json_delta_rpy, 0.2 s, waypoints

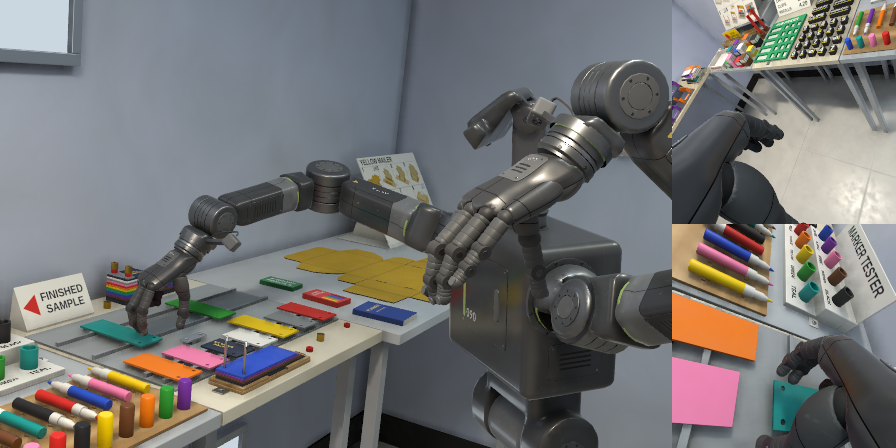R 590 -293 51, 0 1 -100, 93 36 0, 61, tips 15 8 124, 24 85 125, 6 85 125, -10 41 66, -21 39 60. L 381 494 354, 0 0 -100, -100 0 0, 96, tips 15 12 123, 21 -106 124, 4 -106 125, -13 -107 122, -28 -104 102. Base. Camera 788 1195 556, -32 -93 -19, -95 31 10

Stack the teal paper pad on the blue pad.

{"right": {"position": {"x": 26.4, "y": -23.5, "z": -2.9}, "rotation": {"roll": -0.4, "pitch": -0.3, "yaw": 10.5}, "thumb": {"thumb_x": 0.0, "thumb_y": 0.5, "thumb_z": 0.0}, "index": {"index_x": 0.0, "index_y": -0.6, "index_z": 0.0}, "middle": {"middle_x": 0.0, "middle_y": -0.7, "middle_z": 0.0}, "ring": {"ring_x": 0.0, "ring_y": 0.0, "ring_z": -0.6}, "little": {"little_x": 0.2, "little_y": -0.1, "little_z": 0.0}}, "left": {"position": {"x": 0.0, "y": -0.2, "z": 0.2}}}
